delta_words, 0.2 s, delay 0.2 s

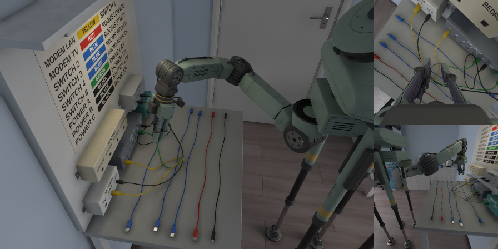R -111 686 718, -23 96 -13, -50 0 87, 24. Base. Camera 894, 0 67 75, 100 0 0

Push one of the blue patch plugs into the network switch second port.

R right 4 down 31 near 89 ccw 17
